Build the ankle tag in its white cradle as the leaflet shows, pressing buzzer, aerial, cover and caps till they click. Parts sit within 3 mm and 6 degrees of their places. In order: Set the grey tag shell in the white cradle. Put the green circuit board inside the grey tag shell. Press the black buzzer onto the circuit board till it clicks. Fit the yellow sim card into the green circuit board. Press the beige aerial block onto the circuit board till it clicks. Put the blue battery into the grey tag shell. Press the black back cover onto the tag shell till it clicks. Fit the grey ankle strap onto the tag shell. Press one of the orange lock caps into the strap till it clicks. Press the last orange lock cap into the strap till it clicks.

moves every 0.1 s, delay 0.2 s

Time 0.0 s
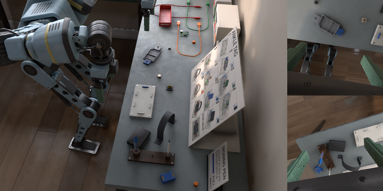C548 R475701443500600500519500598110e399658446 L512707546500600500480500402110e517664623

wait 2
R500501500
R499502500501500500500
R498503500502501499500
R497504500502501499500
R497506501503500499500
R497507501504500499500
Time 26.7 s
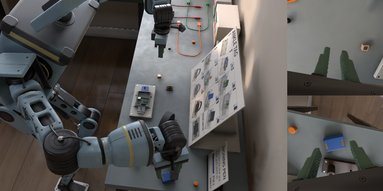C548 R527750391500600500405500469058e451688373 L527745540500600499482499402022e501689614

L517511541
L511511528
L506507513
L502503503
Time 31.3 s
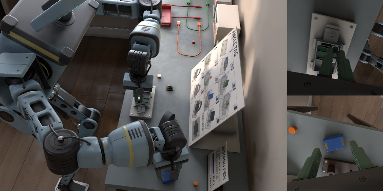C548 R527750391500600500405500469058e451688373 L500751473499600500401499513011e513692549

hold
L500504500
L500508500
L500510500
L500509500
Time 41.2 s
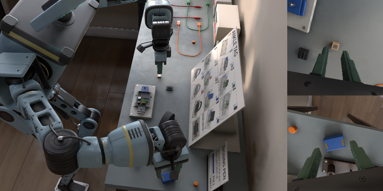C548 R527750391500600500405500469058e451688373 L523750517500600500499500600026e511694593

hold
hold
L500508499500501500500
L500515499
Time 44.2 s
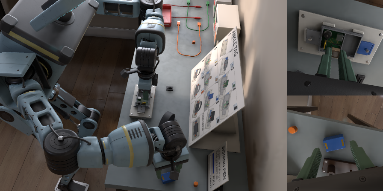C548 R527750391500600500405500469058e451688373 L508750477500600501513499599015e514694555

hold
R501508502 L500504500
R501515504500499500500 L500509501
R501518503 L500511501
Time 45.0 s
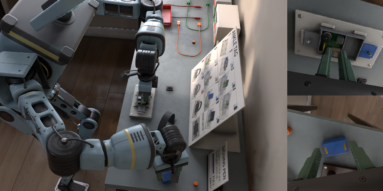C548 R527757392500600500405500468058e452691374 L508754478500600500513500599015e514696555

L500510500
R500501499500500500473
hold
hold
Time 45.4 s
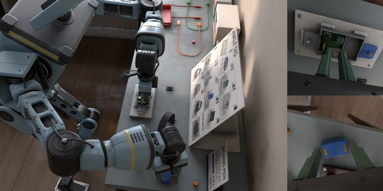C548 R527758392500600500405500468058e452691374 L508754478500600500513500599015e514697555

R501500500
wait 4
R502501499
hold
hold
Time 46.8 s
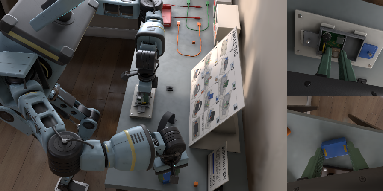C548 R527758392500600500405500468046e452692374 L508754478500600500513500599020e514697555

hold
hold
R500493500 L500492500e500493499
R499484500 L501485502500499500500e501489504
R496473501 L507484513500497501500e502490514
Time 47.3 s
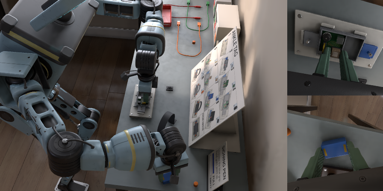C548 R527758392500600500405500468046e452692374 L508754478500600500513500599020e514697555

R491464503 L515486526500492501500
R486453508500502500500e489480495 L522488538500477501500e502496518
R481449515500504501500e487478497 L527492547500462501505e499497548
R477449522500505501500e489479497 L528495550498454502500e497498551
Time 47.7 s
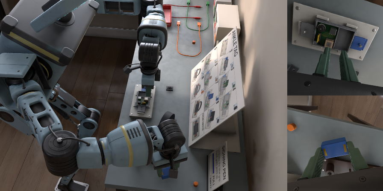C548 R525748392500600500405500468046e450688372 L512748483500600500507500600020e515692561

R475454530500506501500e490482498 L527497549498451502500e494498549
R474461536500506501500e493483500 L525498544499450502500e492499542
R473465542501506501500e497484502 L525498542499449502500e490500540
R472472547501507500500e501484505 L524499540498449501500e489501536
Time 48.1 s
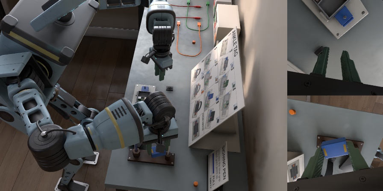C548 R516726401500600499403500475046e445679371 L524745504498600498446500584025e514692582

R473479551500507500500e506485508 L523500539498449501500e488501533
R475485554500507501500e512485512 L523500539498449501500e487500531
R477491557501507501500e517484516 L524500539498449500500e486500529
R480499558501507501500e521485519 L524501539498449499500e487500526
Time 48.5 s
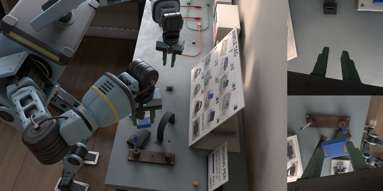C548 R504713421501600499401501485046e445672373 L534745521499600494402500522025e509692598

R483505558500507501500e525486524 L525501540498449499500e485500523
R487513558500508501500e530489529 L526502542498449499500e487501521
R492519558501507500500e532492533 L526503544499450499500e488501519
R498527555501507500500e534498536 L527504547499450498500e489501516
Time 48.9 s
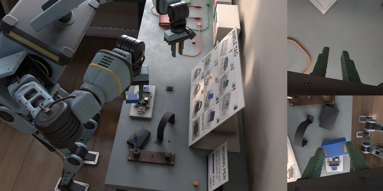C548 R495712446500600499400500496046e454665381 L545745539505600492415500447025e503692610

R503534551500506500500e535504538 L529504549499451498500e490501514
R510540545500506500500e533511538 L530506550499457498500e492502509
R516543539501505500500e530517535 L528509548500467498500e495503507
R521547532501504500500e527523533 L522511538501481499500
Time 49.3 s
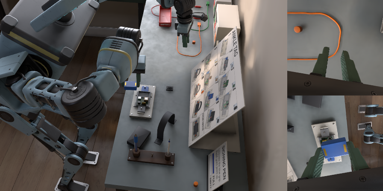C548 R494723470500600499400500506046e469663397 L558746559512599496475500403025e498692618

R524546524500503499500e522526527 L514510526501494500500
R522538515e515521519 L507507513
R517526509
R509514504
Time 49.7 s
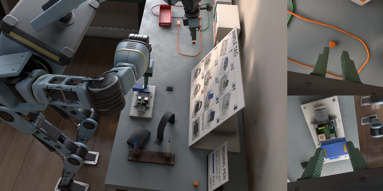C548 R502742484500600499401500513046e480672411 L568751576513599501507500400025e497694620

R503505501
hold
hold
hold
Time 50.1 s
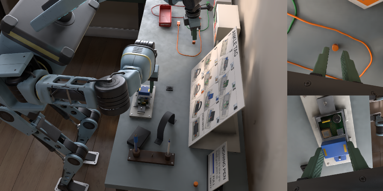C548 R506750486500600499401500513046e483677414 L568751577514599501507500400025e496694620

R499503500
R498507501500499501500
R499509501
R500509501
R500508500
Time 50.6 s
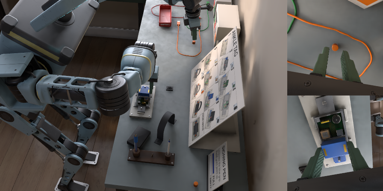C548 R506752487500600499401500512046e483678415 L568751577514599501507500400025e496694620

R499510500
R499514499
R499516499
R499516499
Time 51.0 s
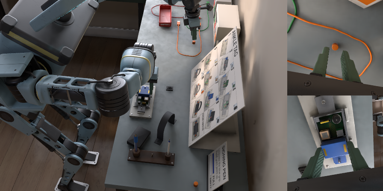C548 R506753487502600500401502512046e484679415 L568751576514599501507500400025e497694620

hold
hold
hold
R500507499
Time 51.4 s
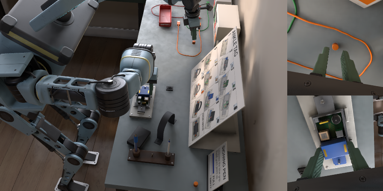C548 R506754487502600500401502512047e484679415 L568751577514599501507500400025e496694620

R500502499
R500501499
hold
hold
hold
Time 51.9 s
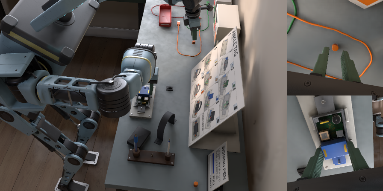C548 R506753487500600500401500512047e484679415 L568751577514599501507500400025e497694620

hold
R500503500
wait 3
R500504499
hold
R499503500
hold
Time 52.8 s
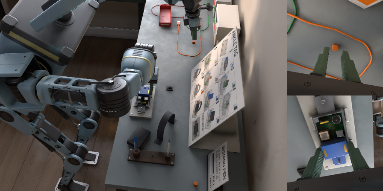C548 R506753487500600500401500512047e484679415 L568751577514599501507500400025e496694620

R500503500
R501503501
hold
R501504499
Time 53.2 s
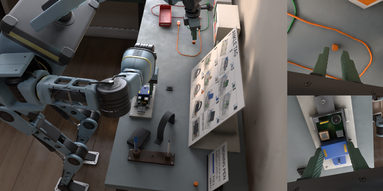C548 R506753487500600500401500512047e484679415 L568751577514599501507500400025e497694620

hold
R501503498
hold
R500503497
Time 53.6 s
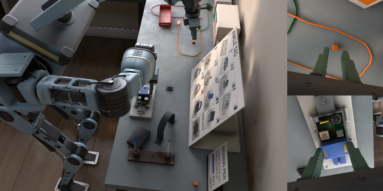C548 R506753487500600500401500512047e484680415 L568751577514599501507500400025e496694620

R499503497
R498504498
hold
R497503500
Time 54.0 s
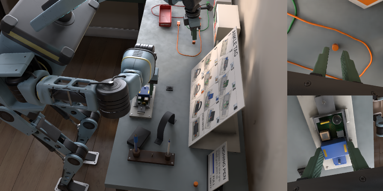C548 R506753486500600500401500512047e484680414 L568751577514599501507500400025e496694620

hold
R497503501
R500502501
hold
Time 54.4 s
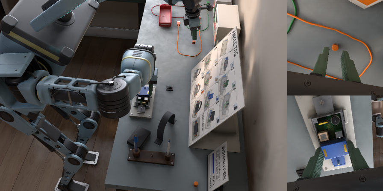C548 R505754486500600499401500512047e484680414 L568751576514599501507500400025e497694620

R500502500
R500503500
R500503500
R500503500499501501500
hold
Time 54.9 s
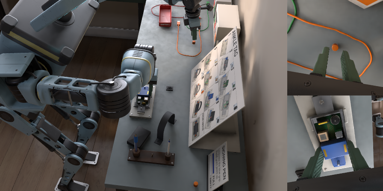C548 R505755487500600499401500512047e484680415 L568751577514599501507500400025e496694620

R500504499
R500504499500500501500
hold
R500503499499500501500
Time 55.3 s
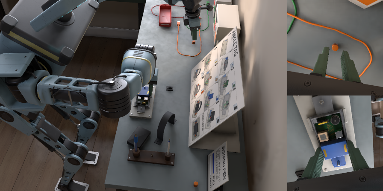C548 R505755487499600499401499513047e484680415 L568751577514599501507500400025e497694620

hold
R500500500500500500500
hold
hold
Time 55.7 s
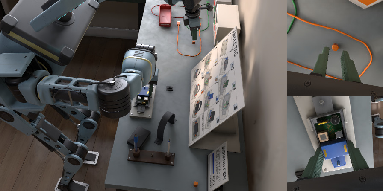C548 R505755487498600499401498512047e484681415 L568751577514599501507500400025e497694620

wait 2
R500502500
R500505500
R501507500
R501509500
R500512500
R500513499
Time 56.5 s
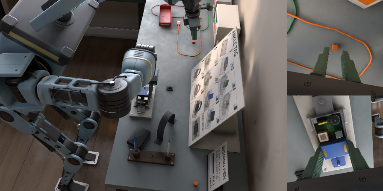C548 R505755487498600499401498512047e484681415 L568751576514599501507500400025e497694620

R500513499
hold
hold
R500507500
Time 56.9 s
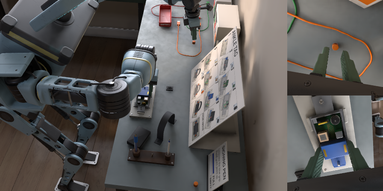C548 R505755487498600500401498513046e484681415 L568751577514599501507500400025e496694620

R500501500499500500510
R500500500500500500508
hold
hold
hold
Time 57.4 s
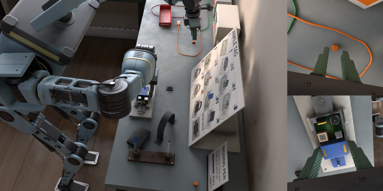C548 R505755487498600500401498513054e484681415 L568751577514599501507500400025e497694620

hold
hold
hold
R499500500
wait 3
R500493500
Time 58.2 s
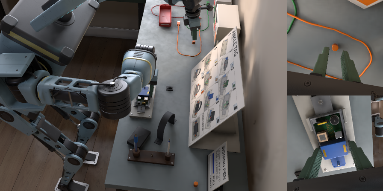C548 R505755487498600499401498513054e484681415 L568751577514599501507500400025e496694620

R501487500
R504489499500500499500
R507496499501500498500
R506499499
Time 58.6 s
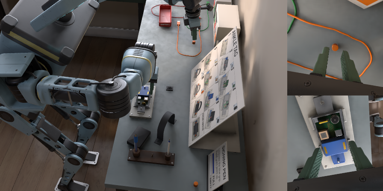C548 R505751487499600499401499513054e484680414 L568751577514599501507500400025e497694620

hold
hold
R500500500500500500460
R500500500500500500460
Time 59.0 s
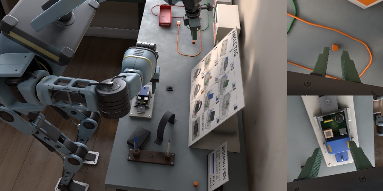C548 R507751486500600500401500513054e483680414 L568751577514599501507500400025e497694620

R500500500500500500460
R500500500500500500464
hold
hold
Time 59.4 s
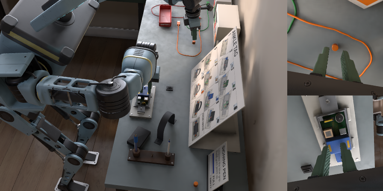C548 R507751486500600500401500513014e483680414 L568751577514599501507500400025e496694620

hold
hold
R500504500
R500507500e500500500
R500508500
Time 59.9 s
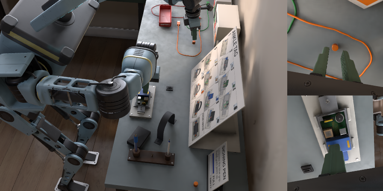C548 R507751486500600500401500513000e483680414 L568751577514599501507500400025e497694620

R500507501
R499510501
R499512500
R499513500
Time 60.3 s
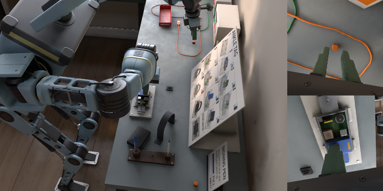C548 R507753486500600500401500513000e484680414 L568751576514599501507500400025e497694620

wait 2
R499506500
R499500501
R499498501
hold
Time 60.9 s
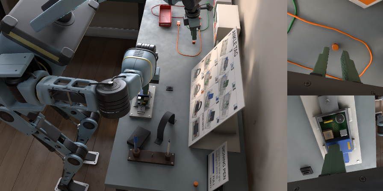C548 R507753486500600500401500513000e484680414 L568751577514599501507500400025e496694620

hold
hold
R500493500
R500485497
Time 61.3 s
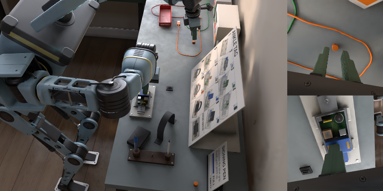C548 R507752487500600500401500513000e484680414 L568751577514599501507500400025e496694620

R498482486500502500500
R496483472500505500500e486488474
R495488455500509500500e478489461
R494494442500513500540e471496452
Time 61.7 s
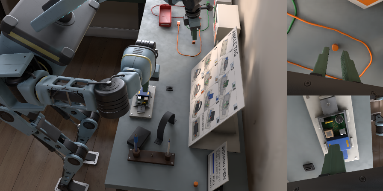C548 R507747484500600500401500514000e482677411 L568751577514599501507500400025e496694620

R493499437500517500540e466502450
R493503438500518500540e463504453
R493508440500516501540e462506458
R494512443500513501537
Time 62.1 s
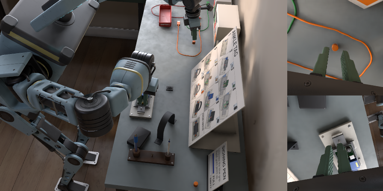C548 R504744461501600500405501532018e470675392 L568751576514599501507500400025e497694620

R495515456499509500500
R497515472499504500500
R498510487
hold
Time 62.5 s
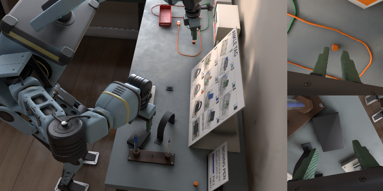C548 R501748437501600501414500551069e454679376 L568751576514599501507500400025e496694620

R500500500
hold
hold
R502508501
R502515502
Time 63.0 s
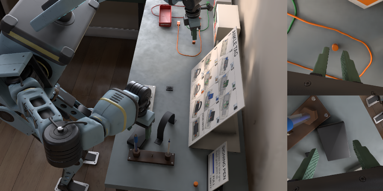C548 R501751434500600500414500551069e452681375 L568751577514599501507500400025e496694620

R501518501
R501517500
R500512500e502502502
R500507500
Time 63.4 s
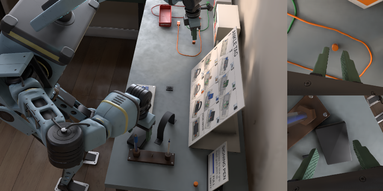C548 R501756434500600500414500551069e454683375 L568751577514599501507500400025e496694620

hold
hold
R500500500500500500472
hold
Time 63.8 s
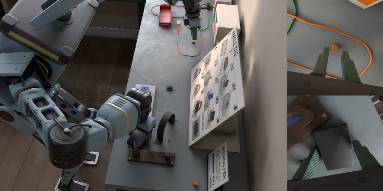C548 R501760434500600500414500551069e454684376 L568751577514599501507500400025e496694620

hold
hold
hold
hold
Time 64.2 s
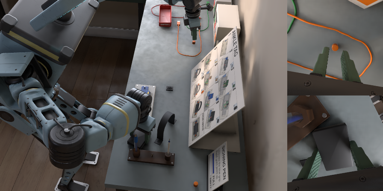C548 R502760434500600500414500551056e454684376 L568751576514599501507500400025e496694620

R500493500
R500485502500499500500
R501478510500498500500
R502476520500495500500
R503475533500490500500
